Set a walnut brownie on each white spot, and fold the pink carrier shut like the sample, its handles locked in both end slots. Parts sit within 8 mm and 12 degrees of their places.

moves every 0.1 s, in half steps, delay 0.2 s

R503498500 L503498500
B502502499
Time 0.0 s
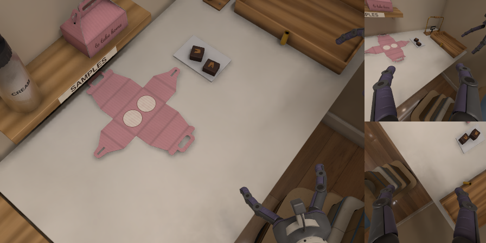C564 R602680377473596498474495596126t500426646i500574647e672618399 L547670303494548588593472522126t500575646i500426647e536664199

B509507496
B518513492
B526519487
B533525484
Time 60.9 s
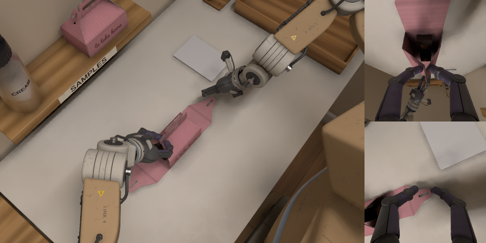C564 R523738392459588525586528543028t500477646i500522647e589643398 L487725347542576549424500565010t500515645i500488644e465666257

Lt500501500i500498501
L503500497
L506496495i500497502
L506492492i500499501
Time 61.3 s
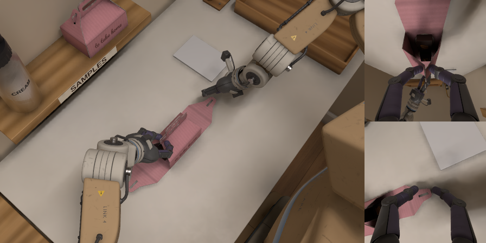C564 R523738392459588525586528543028t500477646i500522647e589643398 L487725347542576549424500565011t500515645i500488644e465666257

L506492492t500499500i500501500
L508492494i500501500
L510492494t500499500i500499500
Li500499500
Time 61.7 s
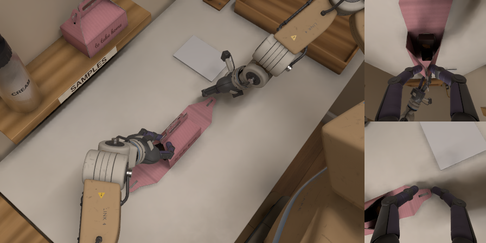C564 R523738392459588525586528543028t500477646i500522647e589643398 L488724346542576549424500565014t500516645i500486645e465665256

L503494497
hold
hold
L500496500
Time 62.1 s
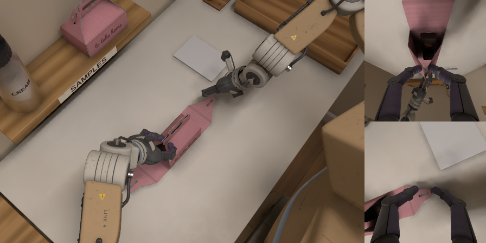C564 R523738392459588525586528543028t500477646i500522647e589643398 L489724346542576549424500565014t500516645i500485645e465665255

L498496501t500497499i500504499
Lt500495498i500507498
Lt500496499
L503496500t500497499
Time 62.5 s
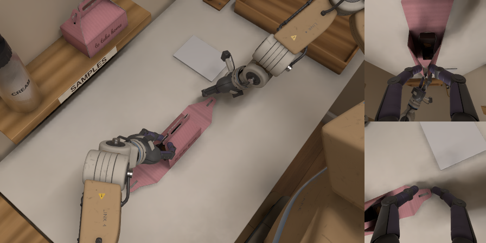C564 R523738392459588525586528543028t500477646i500522647e589643398 L489723346542576549424500565013t500515645i500486645e465665256

Lt500497499
hold
L502498499t500497499
L502500499i500503500
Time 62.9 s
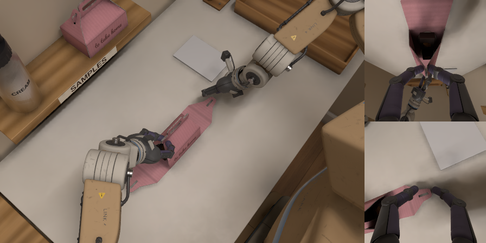C564 R523738392459588525586528543028t500477646i500522647e589643398 L489723346542576549424500565006t500512644i500490644e465665256

L502504499
L502504499t500498500
L500506500
L500508500
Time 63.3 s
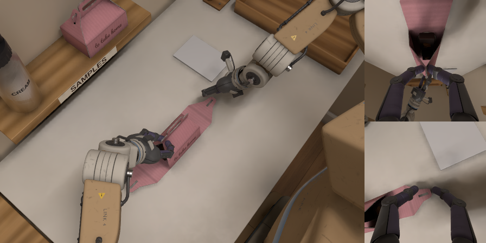C564 R523738392459588525586528543028t500477646i500522647e589643398 L489724346542576549424500565003t500511644i500491645e465665256

L500510500i500503499
L500510500
L500512500
L501512502
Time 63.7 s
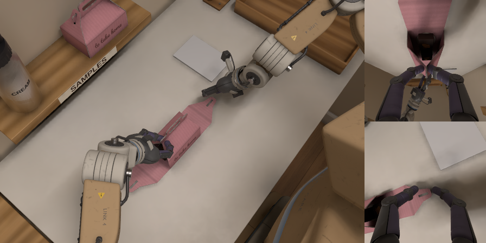C564 R523738392459588525586528543028t500477646i500522647e589643398 L488724346542576549424500565004t500511645i500490645e465665256

L501510502
L503508500
hold
hold
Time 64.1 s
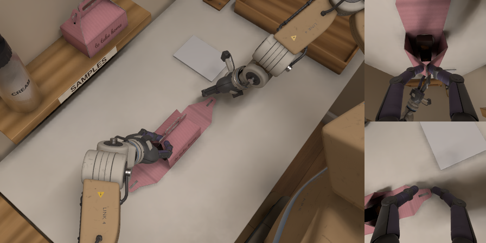C564 R523738392459588525586528543028t500477646i500522647e589643398 L487726347542576549424500565006t500513645i500490645e465666257

hold
R503510497t500498500i500502500 L505504496
R500520494 L506504495
R499520493498500501500i500502500 L507504496
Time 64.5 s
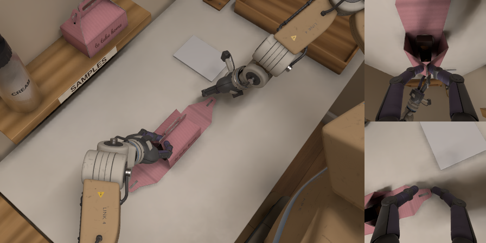C564 R523738392459588525586528543028t500477646i500522647e589643398 L487726347542576549424500565006t500513645i500490645e465666257

R498514491497500503500 L507504496
R498504494492500506500i500501500
R500496497486500512500
R503494500479500518500
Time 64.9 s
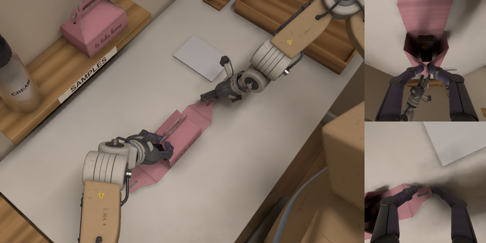C564 R523743391458588523585530543032t500475646i500524647e587646398 L488726346542576549424500565007t500513645i500490645e465666256

R504494502474500522500
R505494503472500526500e586556556
R507494505472498526500
R507494505471498524500
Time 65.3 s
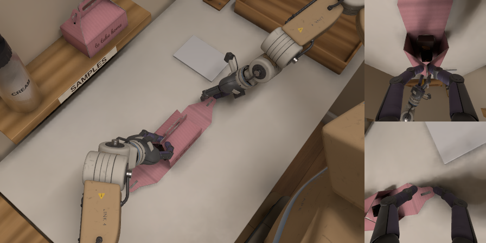C564 R523742391446584509580547536033t500475646i500525647e598650406 L488726346542576549424500565007t500513645i500490645e465666256

R505494503471500524500
R505494503472500526500i500499500
R505494503474500525500
R503488503482500515500
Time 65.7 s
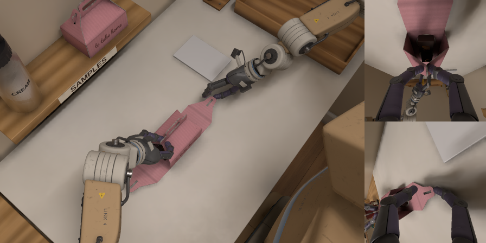C564 R523741391432573492570567524033t500475646i500525647e615662415 L488726347542576549424500565006t500513645i500490645e465666256

R499480498491500508500
R495476494
R492476491
R487474487497502500500
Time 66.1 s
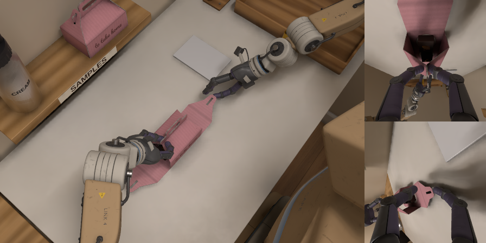C564 R523738392425565485563576516033t500475646i500525647e624667416 L488726347542576549424500565006t500513645i500490645e465666256

R480472485492504496500
R472470479485508492500
R466474471480512488500
R460476465476514487500
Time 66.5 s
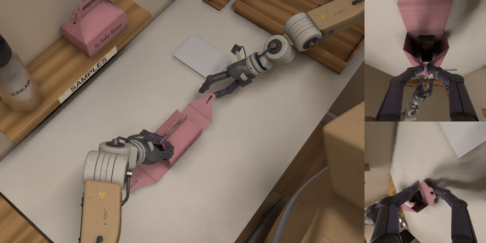C564 R519733389426565483564576511033t500475646i500525647e622665416 L488726347542576549424500565006t500513645i500490645e465666256

R457478461473514486500e440480485
R461482460474514488500
R465484461478512490500
R468486465482510491500
